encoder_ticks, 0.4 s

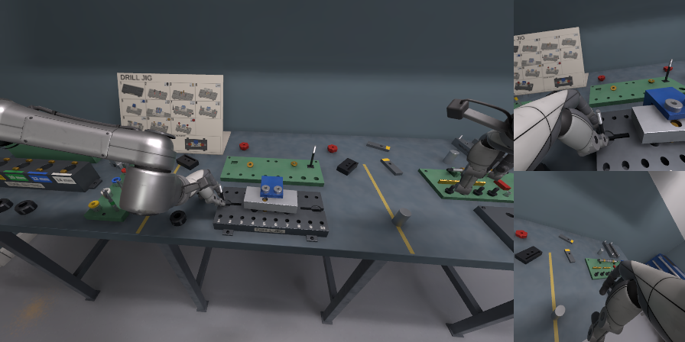R joints 129 98 -111 127 -100 90 -87, 461 -382 191, 0 -1 -100, 71 -71 0, 20, tips 16 25 122, 17 76 123, 7 47 80, -11 43 71. L joints 90 73 -88 140 -136 62 -55, 498 139 48, 15 -44 -89, -97 -24 -4, 0, tips 17 -39 134, 17 -59 136, 7 -48 69, -11 -46 61. Torso joints 617. Base. Head 5 40. Camera 139 7 465, 76 7 -65, 9 -100 0
3516,3164,781,3493,907,3070,1057,20,16,25,122,17,76,123,7,47,80,-11,43,71,3072,2883,1043,3635,498,2757,1426,0,17,-39,134,17,-59,136,7,-48,69,-11,-46,61,617,0,0,2048,2104,2504

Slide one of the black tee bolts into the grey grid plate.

3516,3164,781,3493,907,3070,1057,20,15,25,122,17,76,123,7,47,80,-11,43,71,3069,2848,1056,3631,496,2780,1450,0,17,-47,132,18,-52,133,7,-48,69,-11,-46,61,617,0,0,2048,2104,2504
